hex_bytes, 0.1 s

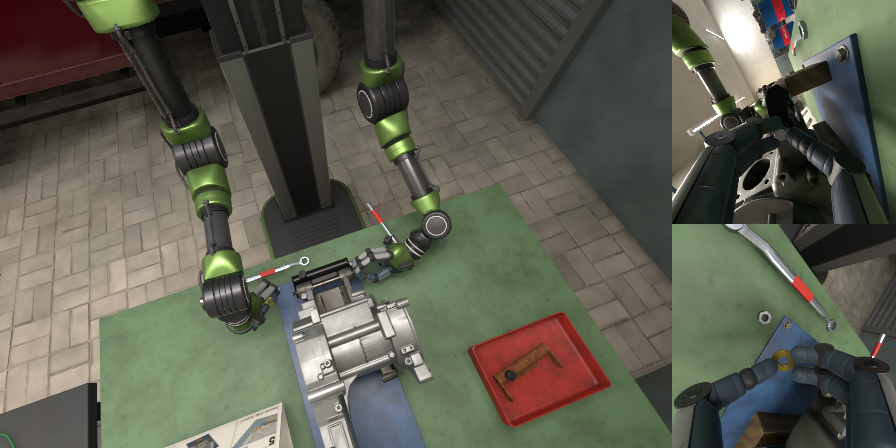R -213 835 190, 24 87 42, 40 -49 78, 12, tips 0 -15 129, 12 15 131, -12 14 131. L 19 819 261, -95 -1 -33, 15 88 -46, 4, tips 0 10 143, 12 -11 145, -12 -11 145. Base. Camera 1682, -4 90 44, 100 5 0

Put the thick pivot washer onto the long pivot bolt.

7DD8297D76D678C8D5FFF800800800800800800800800800800800800800800800FFF800800800800800800800800800800800800
